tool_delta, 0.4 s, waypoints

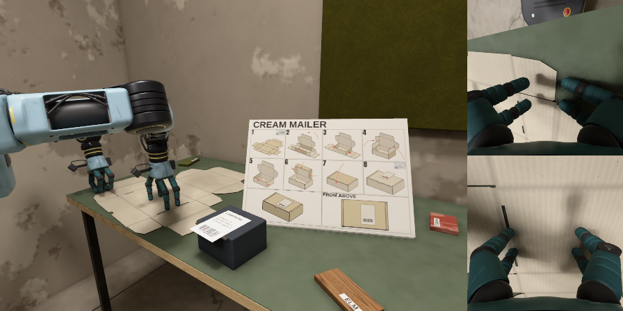R -245 358 823, 0 100 0, -69 0 72, 91, tips 18 -54 131, 19 53 131, -19 53 131, -19 -54 131. L -487 365 923, 24 94 -26, -65 35 68, 40, tips 19 28 112, 19 -28 112, -19 -28 112, -19 28 112. Base. Camera 374, -1 26 97, 100 4 0

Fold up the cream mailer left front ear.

R500499511498500500498t500502501i500500501m500500501r500504501 L499486511500500500501t500500500i500499500m500499500r500500499 B500500500
